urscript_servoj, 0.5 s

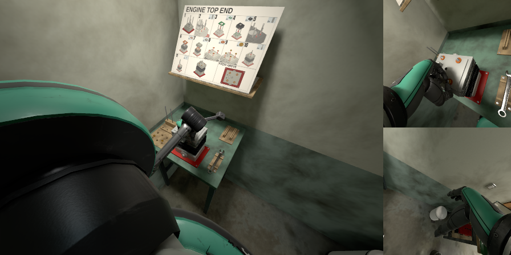R joints 18 73 28 112 78 -103 14, 378 -440 493, 0 0 -100, 100 0 0, 96, tips 15 -12 123, 21 106 124, 4 106 125, -13 107 122, -28 104 102. L joints -9 15 1 135 -18 -107 55, 346 330 187, 0 -1 -100, -51 -86 1, 2, tips 17 -33 105, 19 -58 107, 6 -43 73, -10 -40 64, -21 -39 58. Torso joints 406. Base. Head 43 45. Camera 64 56 642, 51 48 -71, 68 -73 -1
servoj([0.3076, 1.2679, 0.4942, 1.9632, 1.3529, -1.7963, 0.2428]) # right
rq_move(0) # right
set_thumb([0.015, -0.012, 0.123]) # right
set_index([0.021, 0.106, 0.124]) # right
set_middle([0.004, 0.106, 0.125]) # right
set_ring([-0.013, 0.107, 0.122]) # right
set_little([-0.028, 0.104, 0.102]) # right
servoj([-0.1547, 0.2634, 0.0237, 2.3507, -0.3090, -1.8597, 0.9572]) # left
rq_move(249) # left
set_thumb([0.017, -0.033, 0.105]) # left
set_index([0.019, -0.058, 0.107]) # left
set_middle([0.006, -0.043, 0.073]) # left
set_ring([-0.010, -0.040, 0.064]) # left
set_little([-0.021, -0.039, 0.058]) # left
set_torso([0.406])
set_base([0.000, 0.000, 0.0000])
set_head([0.7509, 0.7844])

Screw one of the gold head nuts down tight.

servoj([0.3101, 1.2713, 0.4921, 1.9605, 1.3556, -1.7954, 0.2427]) # right
servoj([-0.3477, 0.4378, 0.2340, 2.4155, 0.2209, -1.5089, 0.5050]) # left
rq_move(255) # left
set_thumb([0.018, -0.038, 0.103]) # left
set_index([0.019, -0.051, 0.104]) # left
set_middle([0.006, -0.043, 0.067]) # left
set_ring([-0.010, -0.040, 0.059]) # left
set_little([-0.021, -0.039, 0.054]) # left
set_torso([0.405])
